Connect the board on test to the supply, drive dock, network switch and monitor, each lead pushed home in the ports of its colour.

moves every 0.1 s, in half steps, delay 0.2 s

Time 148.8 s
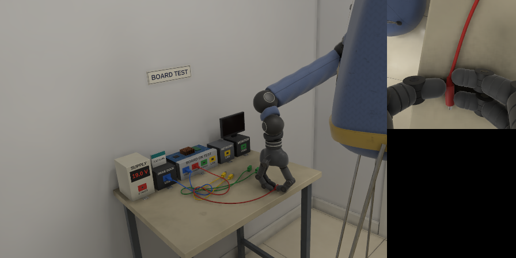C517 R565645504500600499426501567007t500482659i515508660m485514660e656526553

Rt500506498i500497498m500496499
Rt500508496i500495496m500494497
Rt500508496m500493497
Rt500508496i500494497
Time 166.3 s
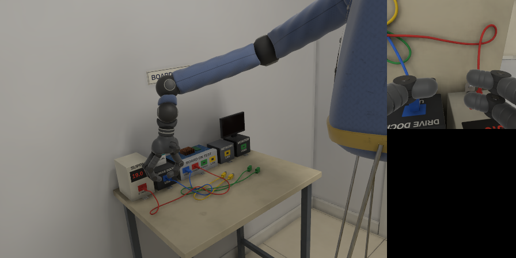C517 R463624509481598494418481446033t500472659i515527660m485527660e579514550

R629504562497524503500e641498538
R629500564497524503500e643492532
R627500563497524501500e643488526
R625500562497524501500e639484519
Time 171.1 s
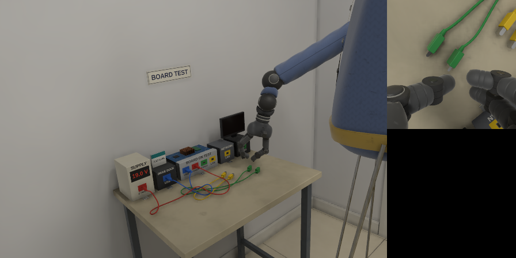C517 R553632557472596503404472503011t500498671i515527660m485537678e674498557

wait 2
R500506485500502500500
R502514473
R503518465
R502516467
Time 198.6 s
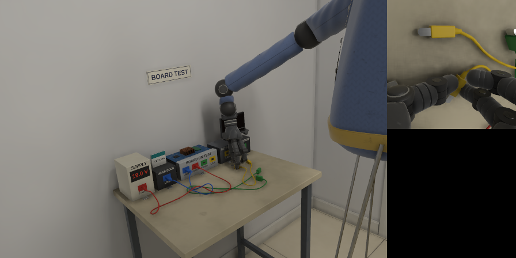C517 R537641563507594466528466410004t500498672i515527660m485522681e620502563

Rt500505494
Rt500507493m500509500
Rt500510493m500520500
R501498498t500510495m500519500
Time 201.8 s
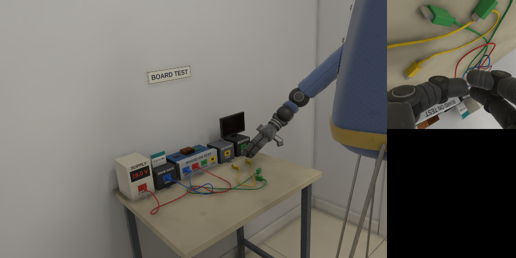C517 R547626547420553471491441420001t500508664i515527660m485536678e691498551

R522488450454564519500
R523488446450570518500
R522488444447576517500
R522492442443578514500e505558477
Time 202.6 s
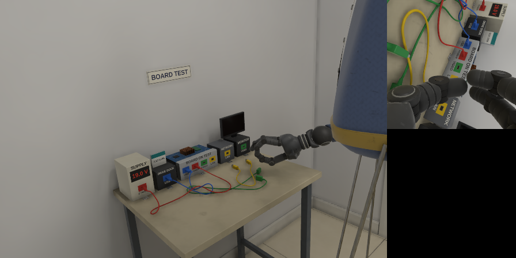C517 R556621529413536532465407510001t500508664i515527660m485536678e699514540

R514504454450574505500
R512506456453572504500e467604458
R511510459457570503500e458610453
R511512466461564503500
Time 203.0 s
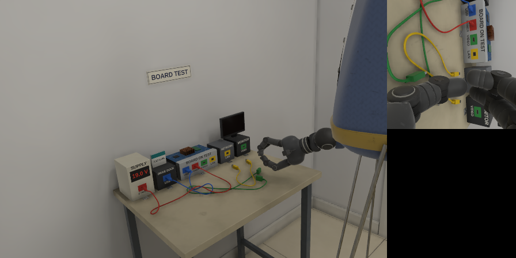C517 R560622521434551556486419557001t500508664i515527660m485536678e695533533

R508512473472548502500
R506510481483534501500
R504508487487526500500
R502508486489522501500e490550459
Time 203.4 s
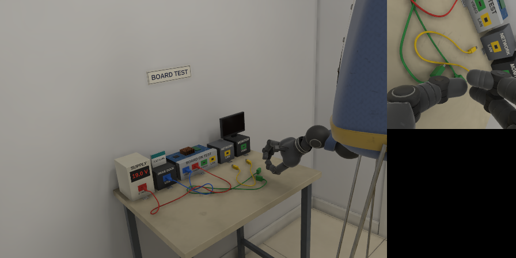C517 R562625516454563563511434574001t500508664i515527660m485536678e689551524

R500506485489522501500e511562432
R500512485487524500500e526578397
R502514488487526500500e528586372
R501518490489526501500e520588357
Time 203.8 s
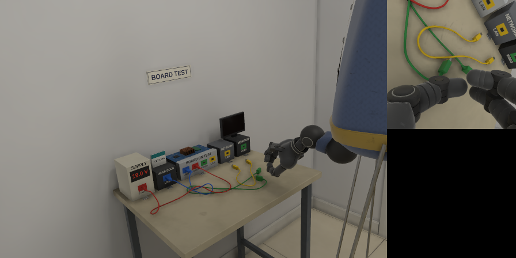C517 R563627514464569563523441578001t500508664i515527660m485536678e690564510

R500522494491522501500e509574373
R497528497493518502500e500554401
R494520500496512501500e497530444
R496508499e498510480
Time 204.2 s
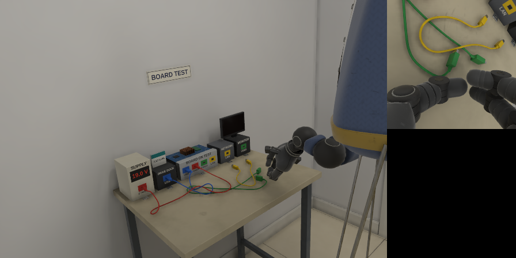C517 R563633513473574562536448577001t500508664i515527660m485536678e691580484

hold
hold
hold
hold
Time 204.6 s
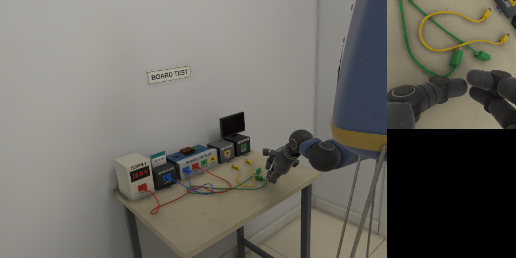C517 R563634513475574562538449577001t500508664i515527660m485536678e691582480

Rt500499499
Rt500497499
hold
hold
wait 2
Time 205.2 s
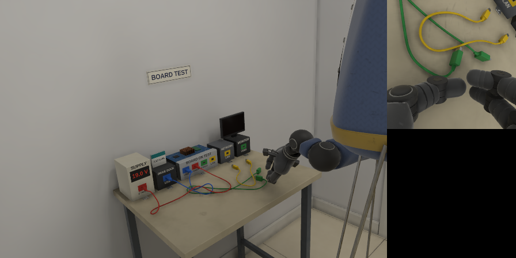C517 R563634513474574562538449577004t500505663i515527660m485536678e691582480

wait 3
Rt500487506
Rt500479506
Rt500479505
Rt500479502
Rt500481502
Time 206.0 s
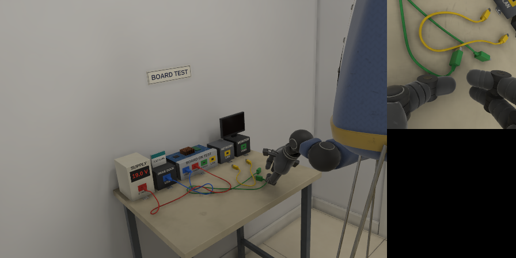C517 R563634513474574562538449577025t500484669i515527660m485536678e691582480

Rt500483503
Rt500484506
Rt500489505
hold
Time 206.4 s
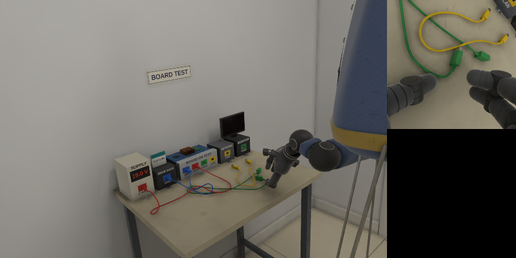C517 R563634513474574562538449577045t500464674i515527660m485536678e691582480

hold
Rt500511500
Rt500527499
Rt500530496
Rt500530493
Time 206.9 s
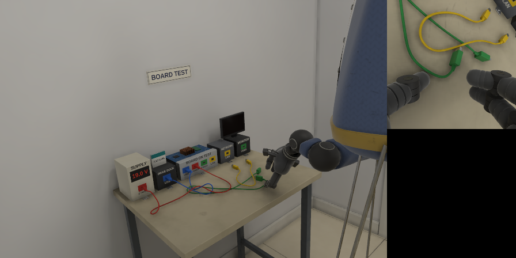C517 R563634513474574562538449577044t500465677i515527660m485536678e691582480

hold
hold
hold
hold
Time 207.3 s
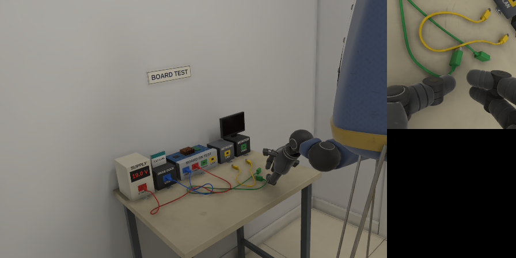C517 R563634513474574562538449577011t500498671i515527660m485536678e691582480

hold
R486506510500502500500e497506489
R471516525e490516472
R464522527500502500500e490520465
R470522522e497514470
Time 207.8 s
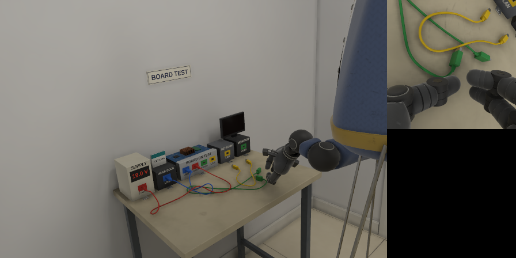C517 R561635515475574562538449577009t500500670i515527660m485536678e689584477

R482520511e506504481
R495518503e514494496
R501514496e515490505
R501510496
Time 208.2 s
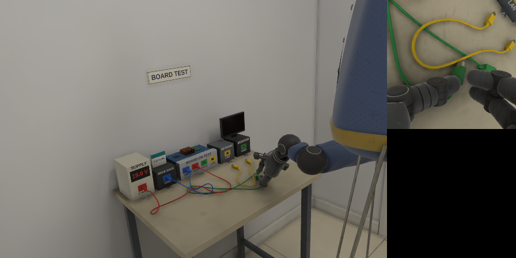C517 R556640520476574562539449576009t500500670i515527660m485536678e688587472

hold
hold
Rt500499501
Rt500498502
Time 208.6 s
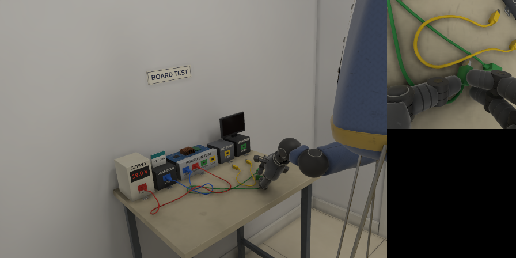C517 R556643520476574562539449576008t500501669i515527660m485536678e688586472

Rm500490500
Rt500498501m500482500
Rm500482500
Rt500497501m500481498
Rt500496502m500480497
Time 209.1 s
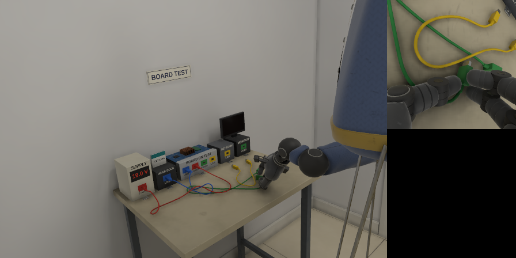C517 R556642520475574562539449577003t500501670i515527660m485525679e689586472

Rt500499500m500479496
Rt500502499m500479495
Rt500503498
Rt500503499
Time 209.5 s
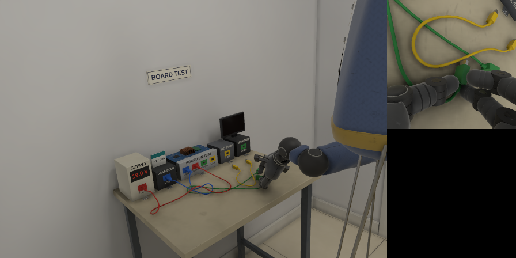C517 R556642520476574563539448576003t500498671i515527660m485521681e688586472

Rt500503499
hold
Rt500500501
Rt500498502
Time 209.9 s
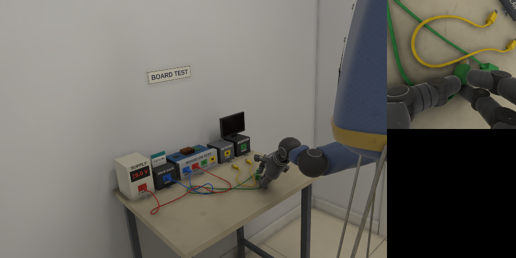C517 R556642520476574563539447576000t500501669i515527660m485520681e688587472

Rt500496504
Rt500495504
Rt500494503
Rt500495501
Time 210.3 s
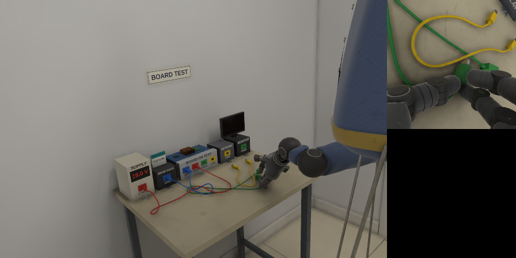C517 R556642520476574563538447576002t500499672i515527660m485520681e688587472

Rt500496500
Rt500497499
Rt500499498
Rt500502498
